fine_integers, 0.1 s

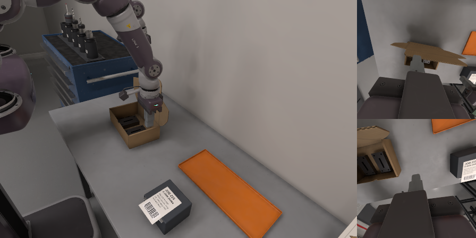R 474 -224 203, 0 0 -100, 1 -100 0, 0. L 586 65 317, 14 0 -99, 2 -100 0, 0. Base. Camera 190 -777 683, 49 64 -59, 83 -54 9
47366,-22398,20289,31413,103,-10,0,58571,6498,31703,31332,330,2129,0,0,0,0

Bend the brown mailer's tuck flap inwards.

47445,-22337,20203,31415,108,-15,0,58675,6466,31115,31301,302,2180,0,1,17,-5
